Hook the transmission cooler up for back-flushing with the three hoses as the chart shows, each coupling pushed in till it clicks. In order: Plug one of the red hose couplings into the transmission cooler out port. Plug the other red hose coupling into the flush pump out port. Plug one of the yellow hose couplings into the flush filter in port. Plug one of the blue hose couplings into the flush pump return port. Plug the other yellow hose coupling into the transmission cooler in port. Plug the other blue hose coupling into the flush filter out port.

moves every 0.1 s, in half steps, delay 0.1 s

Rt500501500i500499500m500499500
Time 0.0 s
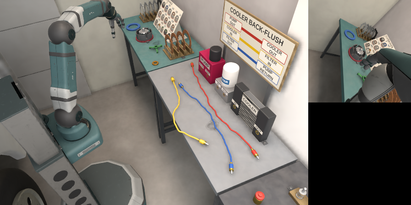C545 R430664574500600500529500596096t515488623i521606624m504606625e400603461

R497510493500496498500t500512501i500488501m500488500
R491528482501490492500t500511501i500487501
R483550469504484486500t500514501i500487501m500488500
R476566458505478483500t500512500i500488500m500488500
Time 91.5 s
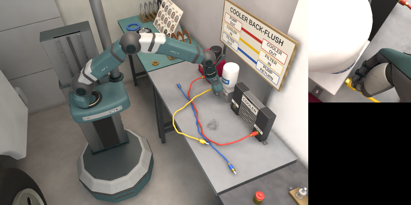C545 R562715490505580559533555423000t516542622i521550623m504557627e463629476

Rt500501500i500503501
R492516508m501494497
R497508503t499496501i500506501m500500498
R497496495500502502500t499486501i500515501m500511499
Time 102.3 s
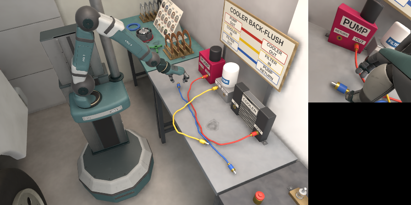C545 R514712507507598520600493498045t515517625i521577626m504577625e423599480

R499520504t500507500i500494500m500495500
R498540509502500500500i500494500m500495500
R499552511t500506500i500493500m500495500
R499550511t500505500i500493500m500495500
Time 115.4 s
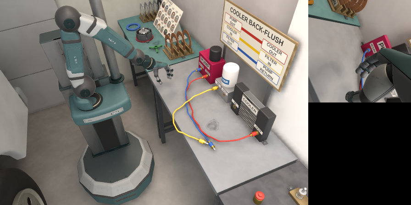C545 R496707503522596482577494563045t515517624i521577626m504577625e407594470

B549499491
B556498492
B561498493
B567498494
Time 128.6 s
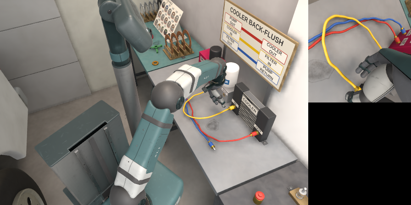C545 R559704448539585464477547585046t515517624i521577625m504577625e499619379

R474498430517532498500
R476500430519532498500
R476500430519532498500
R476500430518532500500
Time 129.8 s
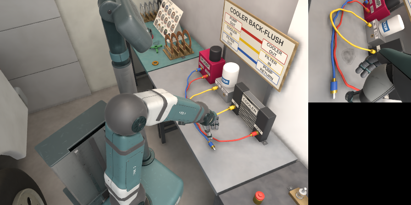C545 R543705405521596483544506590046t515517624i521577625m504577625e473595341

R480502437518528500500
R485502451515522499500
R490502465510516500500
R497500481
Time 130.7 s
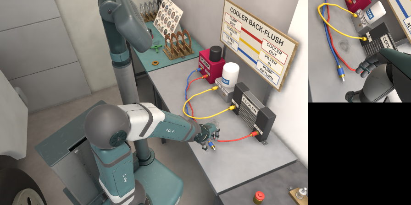C545 R539705395519598492560495580046t515517624i521577625m504577625e466594333

B495500481
B492500466
R498500498 B489500454
R500500498 B486501443
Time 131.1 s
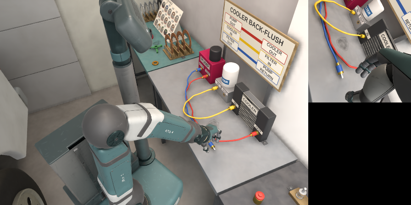C545 R541705391518598490565495576046t515517624i521577625m504577625e463594334

B483501433
B481501426
R500500498 B480501422
B480502419
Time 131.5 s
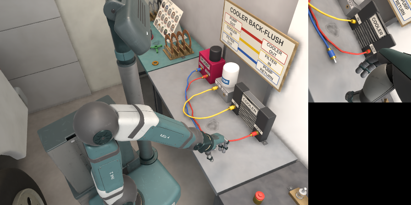C545 R544705379516598487576495565046t515517624i521577625m504577625e458594336

B480502419
B481501424
B483501431
B485501438
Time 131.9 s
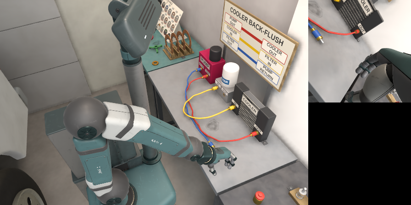C545 R545705364513598484589495546046t515517624i521577625m504577625e452594341

B487501448
R500500500 B490501462
B494500475
R500500500 B497500489
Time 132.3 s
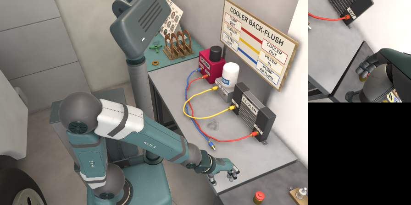C545 R543705353510598482595495531046t515517624i521577625m504577625e448594346

R501500502 B497500504
B492500520
B486500536
B480499550
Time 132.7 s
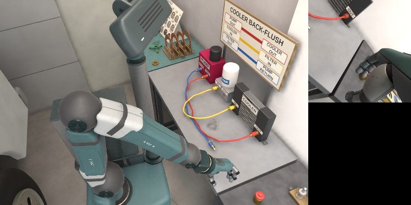C545 R543705357511598483594495533046t515517624i521577625m504577625e448594349

B476499562
R499500503 B473499570
B470498575
B469498579
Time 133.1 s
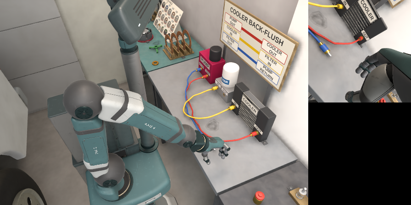C545 R540705381513598484588495547046t515517624i521577625m504577625e447594357

B470498577
B472498571
B475499563
R500498500 B479499551
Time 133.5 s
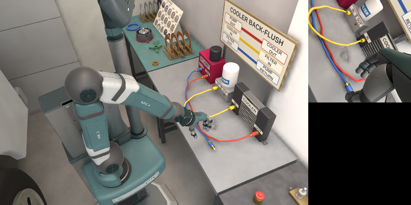C545 R528705417517598488575495566046t515517624i521577625m504577625e444594373

B485499537
B491500523
R500500498
hold
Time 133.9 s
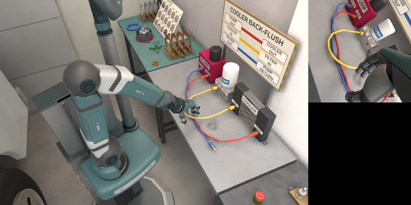C545 R521705431518598489568495573046t515517624i521577625m504577625e442594378

R500500498
hold
hold
R514502484500506500500
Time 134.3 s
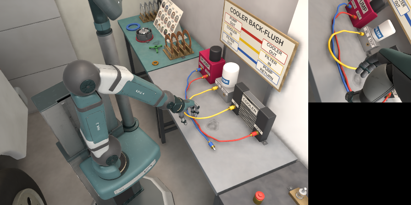C545 R522705430518598489568495573046t515517624i521577625m504577625e441594378

R531504466500512500500
R552506444500520500500
R565506430500526500500
R573506421500528500500
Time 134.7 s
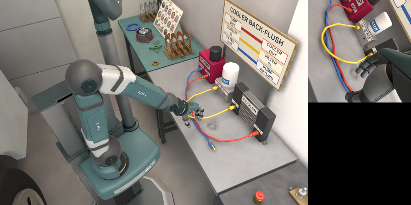C545 R527706424517598488574496567046t515517624i521577625m504577625e444594378

R571506420498526500500
R559506433498520498500
R543504449498514498500
R524502469
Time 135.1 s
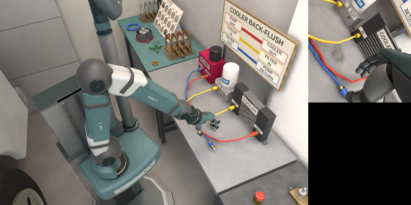C545 R540707410514598485584496553046t515517624i521577625m504577625e451595379

R510500485500504500500
hold
hold
R498532502t500505500i500495500m500496500
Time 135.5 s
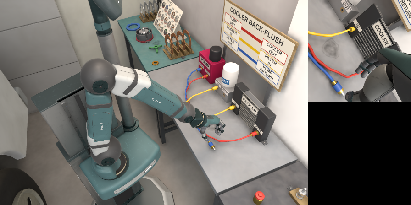C545 R543708406514598485586496550046t515517624i521577625m504577625e453595379

R495562505500498500500
R495576507t500505500i500495500m500496500
R495566505t500504500i500495500m500496500
R496548503t500504500i500495500m500496500
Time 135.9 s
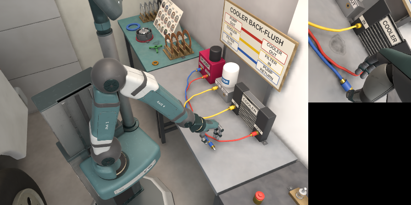C545 R543719407514598485586496551037t515521624i521572625m504573625e463598383

R498532502i500495500m500496500
Rt500504500i500495500m500496500
R500504500t500504500i500495500m500496500
Rt500504500i500495500m500496500
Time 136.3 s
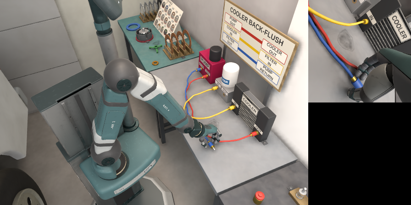C545 R542724408514598485586496551029t515524624i521567625m504569625e467599384

R500502500t500504500i500495500m500496500
Rt500505500i500495500m500496501
Rt500505500i500494500m500496501
Rt500505500i500494500m500495500
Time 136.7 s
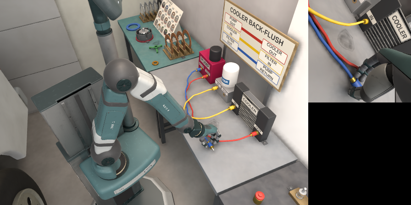C545 R542725408514598485586496551020t515528625i521560626m504564625e467599384

Rt500501500i500499500m500494500
Rm500494499
Rm500495500
R500500500t501503499i500498499m500499499
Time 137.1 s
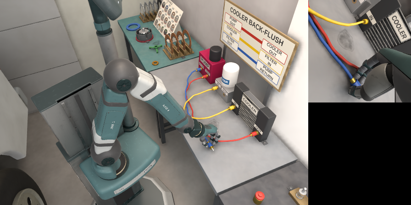C545 R542724408514598485586495551015t514528625i521559626m504558625e467599384

R500482502t501510498i500493498m500498499
R501460504498498500500t502517496i499489497m501496498
R506448517494490501500t501518495i499489496m501495498
R512450532489480505500t501510497i499493498
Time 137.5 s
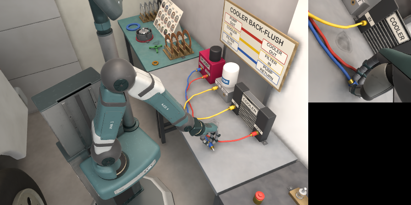C545 R543719408514598485585496552000t516539623i521552624m504555624e462597383

R520460545485474508500t501507498i500494498m500497499
R523470553481470508500t500497503i500500502m499498502
R523480557481466508500i500499501
R523482559481466506500t500500502i500499501
